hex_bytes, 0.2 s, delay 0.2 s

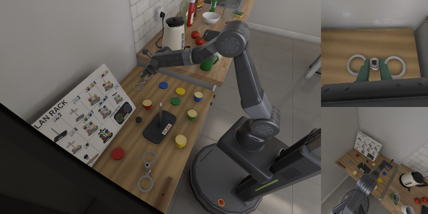R -98 694 808, -56 80 22, 37 0 93, 22. Camera 757, 1 78 62, 100 -2 0

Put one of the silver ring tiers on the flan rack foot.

87976D6B3800800800FF9
